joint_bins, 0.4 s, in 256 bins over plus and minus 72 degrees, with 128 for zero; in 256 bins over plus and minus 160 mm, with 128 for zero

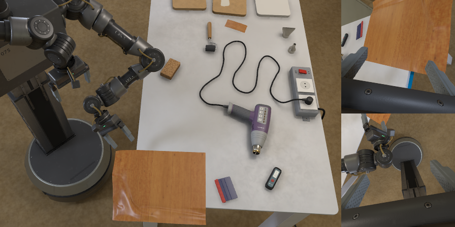R joints 153 -6 -119 104 -35 52 -150, 384 38 482, 0 0 -100, 0 -100 0, 110. L joints 62 27 -110 119 4 -97 43, 507 126 121, 81 9 -59, -48 -48 -73, 105. Torso joints 918. Camera 1094 -223 1543, -34 37 -87, 68 74 5

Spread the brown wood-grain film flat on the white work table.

128 127 128 128 128 128 128 255 127 95 106 93 124 121 146 213 129
